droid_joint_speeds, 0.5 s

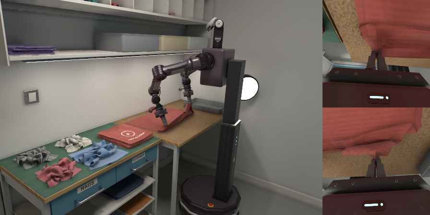R joints 82 52 -112 106 -73 -1 146, 351 -239 937, -25 1 -97, -3 -100 0, 3. L joints 73 36 -116 83 -74 12 134, 337 234 868, -49 1 -87, -3 -100 0, 5. Torso joints 873. Base. Camera -549 1777 1517, 50 -82 -28, -85 -52 3

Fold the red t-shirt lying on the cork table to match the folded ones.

[-0.12, -0.36, -0.02, -0.69, 0.02, 0.24, -0.30, 0.99, 0.01, -0.25, -0.16, -0.37, 0.00, 0.26, -0.13, 0.94, 0.001, 0.000, 0.000, 0.000]
